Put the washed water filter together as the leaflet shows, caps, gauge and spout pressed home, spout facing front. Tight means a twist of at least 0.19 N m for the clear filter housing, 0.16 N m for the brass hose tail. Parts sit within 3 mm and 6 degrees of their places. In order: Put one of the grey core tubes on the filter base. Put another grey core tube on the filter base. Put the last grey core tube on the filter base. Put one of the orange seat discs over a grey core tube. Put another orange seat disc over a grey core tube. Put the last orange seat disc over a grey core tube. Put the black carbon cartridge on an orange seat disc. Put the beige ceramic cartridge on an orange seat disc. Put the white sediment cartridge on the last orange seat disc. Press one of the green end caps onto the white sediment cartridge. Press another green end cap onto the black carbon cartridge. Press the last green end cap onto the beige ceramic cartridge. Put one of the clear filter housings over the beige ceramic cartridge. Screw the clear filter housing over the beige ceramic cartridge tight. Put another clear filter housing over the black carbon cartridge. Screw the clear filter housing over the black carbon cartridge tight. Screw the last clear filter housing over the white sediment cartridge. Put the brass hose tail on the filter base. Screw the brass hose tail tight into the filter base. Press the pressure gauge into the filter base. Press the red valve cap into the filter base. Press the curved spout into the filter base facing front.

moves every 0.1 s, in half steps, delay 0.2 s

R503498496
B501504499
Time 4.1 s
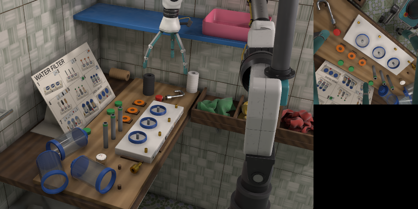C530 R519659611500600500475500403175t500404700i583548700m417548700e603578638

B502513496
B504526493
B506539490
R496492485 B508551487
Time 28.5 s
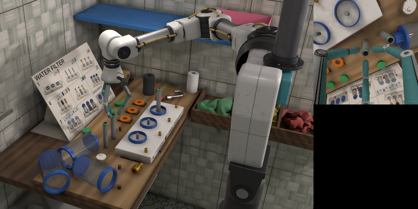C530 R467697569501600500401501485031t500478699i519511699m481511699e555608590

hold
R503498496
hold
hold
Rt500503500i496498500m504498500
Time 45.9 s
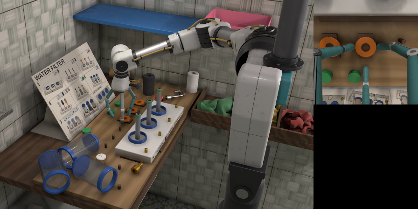C530 R472722606501600500422501437060t500466699i529517699m465520699e557616589

Rt500506501i495497501
Rt500507500
Rt500507499
Rt500506498
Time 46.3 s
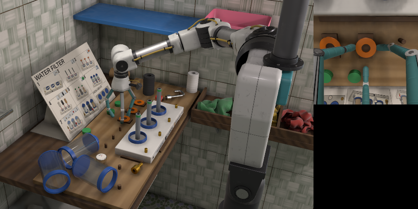C530 R472722606501600500422501437057t500469701i528518701m465520699e557616589

Rt500504498i496495499
hold
hold
hold
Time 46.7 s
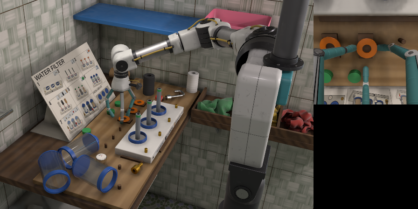C530 R472722606501600500422501437057t500470699i528519701m465520699e557616589

R503474496e506486503
R503446492e511474508
R509414477e526462514
R516398458e536460515
R523394439e540458516
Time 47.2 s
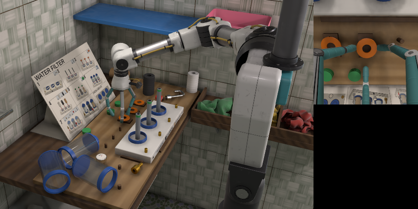C530 R472717606500600500422500437057t500470699i528519701m465520699e559612590

R527398425e540462514
R531408412
R534416402
R537426396
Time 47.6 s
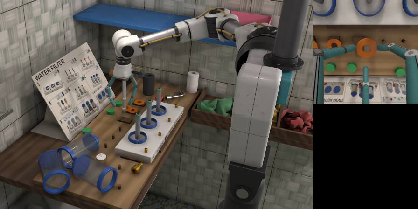C530 R476700596500600501422501437057t500470699i528519701m465520699e566606593

R538434392
R540448389
R540460389
R534478408
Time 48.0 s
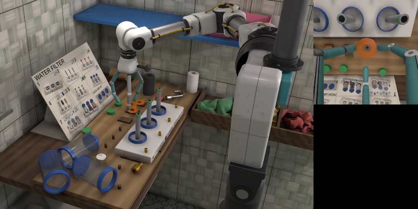C530 R482688578500600501422501437057t500470699i528519701m465520699e572603594

R526492431
R518502458
R510504475
R506502487
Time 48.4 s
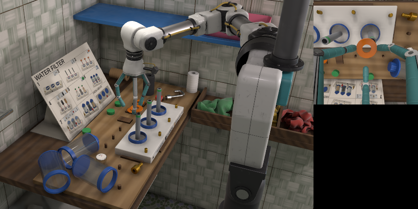C530 R487685564500600501422501437057t500470699i528519701m465520699e573603594

hold
hold
hold
R503506496497500504500
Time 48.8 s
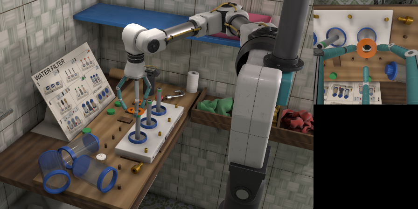C530 R488685562501600500422501437057t500470699i528519701m465520699e573603594

R505516497497500508500
R505526497
R505534497
R501550496
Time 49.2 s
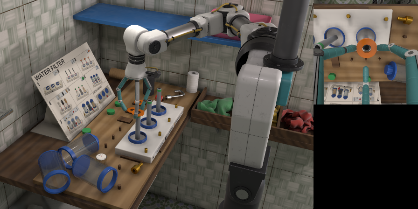C530 R488688561498600499422498437057t500470699i528519701m465520699e575604594

R501568496e498518498
R501582496e494522497
R502588498e494522497
R502578498e493528495
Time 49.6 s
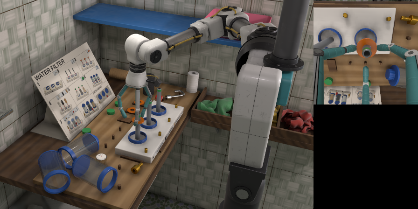C530 R488698561498600499422497437057t500470699i528519701m465520699e574607594

R502560498e495524495
R501534496e500514498
R501514496
hold
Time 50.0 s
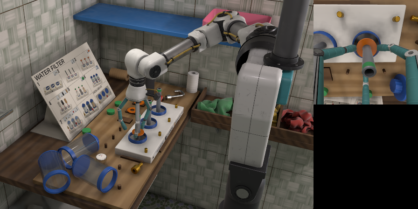C530 R488710561498600499422497437057t500470699i528519701m465520699e573611593

hold
hold
Rt500499500i498497499
R500498498500502500500t500501500i500500501
Rt500499500i501501500m499501500
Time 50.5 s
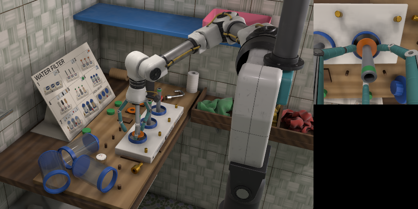C530 R488711561497600499422497437057t500469699i528519701m465520699e572611593

R500494498500500500500t500499500i502501500m498501500
R501472496t500498500i502501499m497502500
R501444496t500497500i503501500m497502500
R503412496t500492500i507503499m495502500
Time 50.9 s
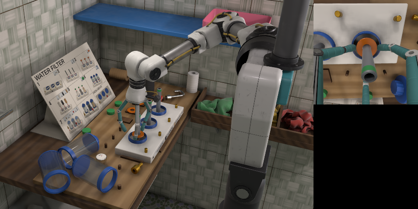C530 R488710561497600499422497437061t500467699i530520701m463521699e573611593

R502392498i505501499m498501500
R502392500i503500499
R499406506i500498499m502499500
R492428527500496500500m503498500
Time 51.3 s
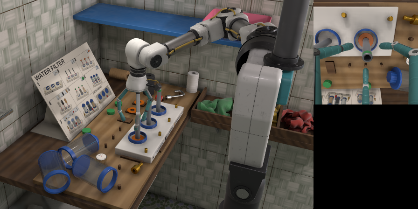C530 R488694562497600499422497437073t500460699i536522700m460523699e575605594

R484446556500490498500m504497500
R477470590502484498500e502482502
R471494613502480498500
R470524623502476498500
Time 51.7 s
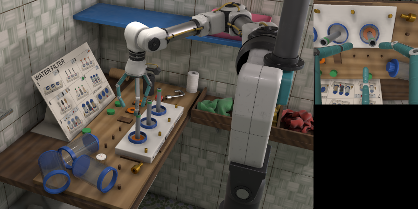C530 R486684570497600499425497434069t500460699i535520700m464521699e576602594

R472546625502476498500
R476566622502474498500
R479576616504474499500
R482584611504474499500
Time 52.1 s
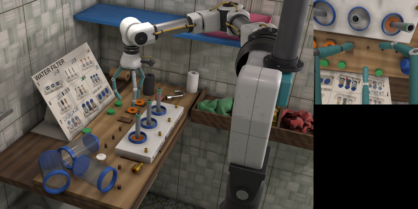C530 R481690591499600499435498424069t500460699i535520700m464520699e573603594

R487590605504476499500
R493590602504482499500e453530487
R498586595
R504568581
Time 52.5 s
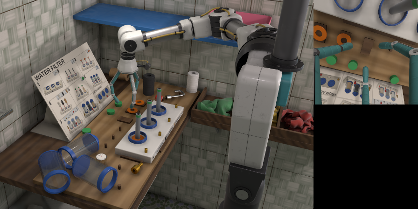C530 R478706610501600499446500416069t500460699i535520700m464520699e565609592

R507548564502498502500
R507524537
hold
hold
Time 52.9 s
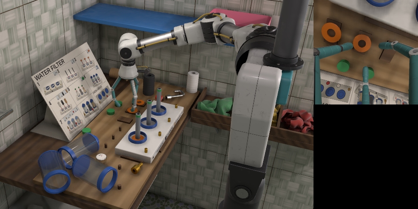C530 R479716623500600500448500414069t500460699i535520700m464520699e560612591

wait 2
R502496498
R502502498
R501514496
R501524496
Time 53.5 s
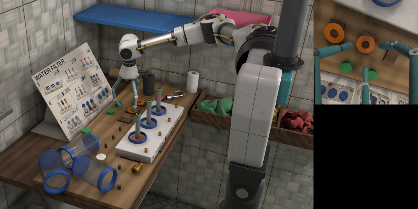C530 R479716623500600500448500414069t500460699i535520700m464520699e561612591

R501528496
R502524498
hold
hold
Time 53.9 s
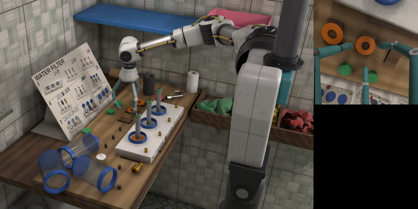C530 R479721623500600500448500414069t500460699i535520700m464520699e559615590

hold
hold
Rt500507500i493496500
hold
Rt500507500i493496500
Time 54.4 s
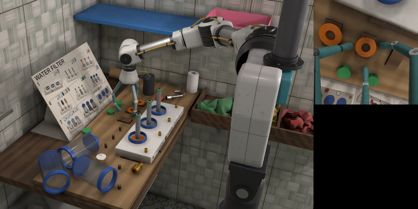C530 R479722623500600500448500414067t500461699i534520700m464520699e559615590

Rt500504500i494496500
Ri494496500
Rt500504500i494496500
Rt500506500i494495500
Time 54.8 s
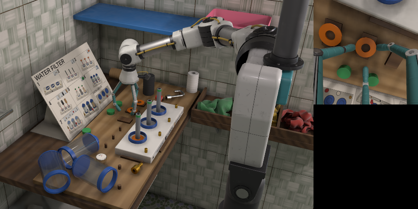C530 R479722623500600500448500414058t500467700i527516700m464520699e559615590

Rt500508500
Rt500508499i495494499
Rt500508498
Rt500506498
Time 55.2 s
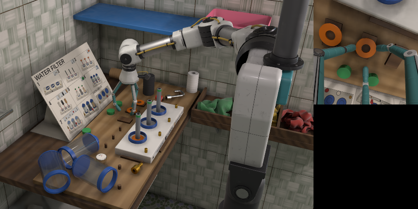C530 R479722623500600500448500414056t500469700i526518701m464520699e559615590

hold
hold
hold
R501474494
R501448490500502500500
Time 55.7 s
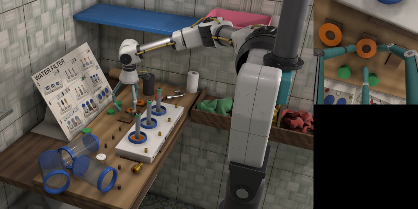C530 R479722623500600500448500414056t500470699i526518701m464520699e559615590

R499418476
R500402458500504500500e524460514
R501398437500504500500
R507398426500506500500
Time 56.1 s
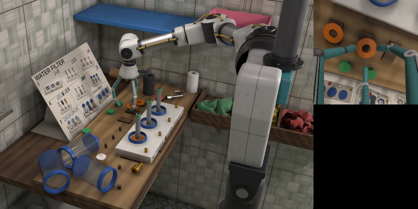C530 R479711620500600500447500415056t500470699i526518701m464520699e563611591

R516402419500506498500
R524406417500506498500
R539416415
R555430415498504500500
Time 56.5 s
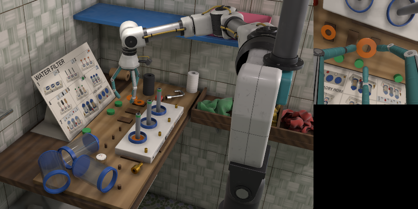C530 R480695608500600501444501417056t500470699i526518701m464520699e570604593

R569448417498506500500
R578468420
R568486435498504500500
R554496451
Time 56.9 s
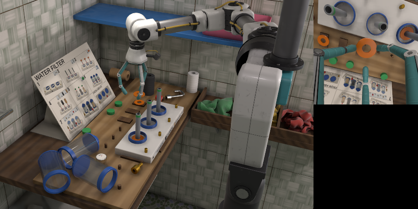C530 R491685594500600501442501419056t500470699i526518701m464520699e582601594

R533500468
R519500481
hold
hold
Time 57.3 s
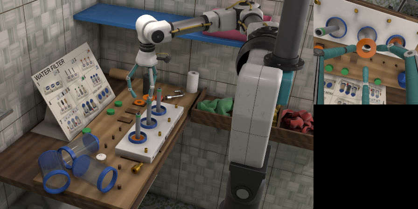C530 R498685588500600501441500419056t500470699i526518701m464520699e589601594

hold
hold
R502506498498500500500
R502516498496500501500
R502528498
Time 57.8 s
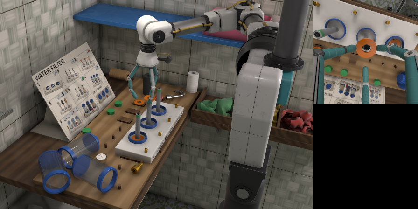C530 R498685587500600500441500419056t500470699i526518701m464520699e589601594

R502536498
R503552496e492504501
R501568496e486510500
R500582498
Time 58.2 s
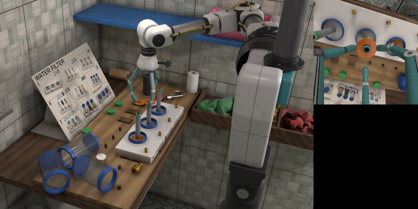C530 R499692587500600498441498419056t500470699i526518701m464520699e589602594

R500586498
R503578496
R503560496
R503534496
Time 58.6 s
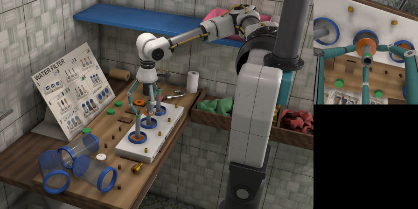C530 R498706587500600498441498419056t500470699i526518701m464520699e586605594

R502514498
hold
hold
hold
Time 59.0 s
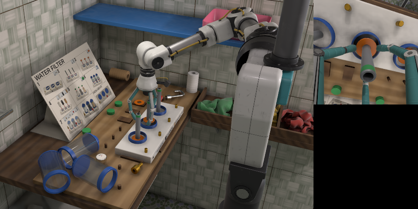C530 R499711587499600498441498419056t500470699i526518701m464520699e585606594

R500496498500502500500t500499500i497496499
Rt500501500i500500501
Rt500499500i501501500m499501500
R501492496t500499500i502501500m498501500
R501468496t500498500i502501499m497502500
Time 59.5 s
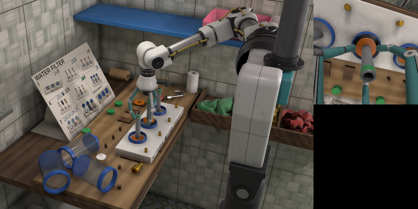C530 R498711587499600498441498419057t500469700i527519702m464520699e585606594

R501438496t500497500i503501500m497502500
R500398498t500492500i508503499m495503500
R502374498502496500500i507502499m497502500
R501368508504480503500i504500499m499501500
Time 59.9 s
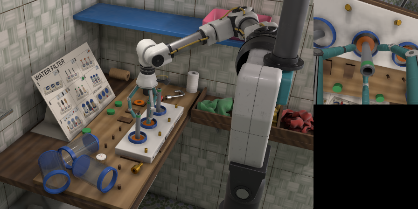C530 R498705587499600498441498420064t500466700i530520701m461522699e587604594

R503380521507462505500i501499499m502499500
R499406550511444508500m503498500
R495432576515432508500m504498501
R488468599517424509500m504498500
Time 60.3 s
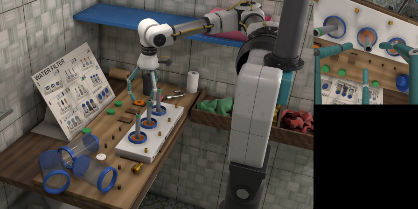C530 R498684590497600501452499412072t500460700i535521700m460523699e592599594

R480500608521422509500m503498500
R476530610523420507500
R475550603525420506500e494504501
R474566595526420504500
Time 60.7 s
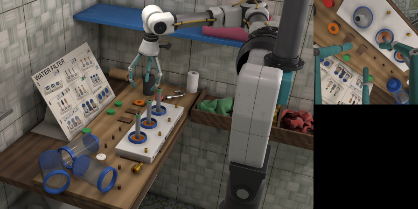C530 R495679607490599507493507400069t500460700i536521700m464521699e594599594

R473574589528422504500
R476584581530422502500
R479592578530424502500
R485596575528432500500
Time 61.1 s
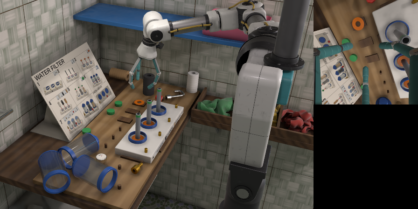C530 R490691624482597515538521410069t500460700i536521700m464520699e591601594

R491596574524446499500
R501584563516466500500
R507566551510484501500
R510538530
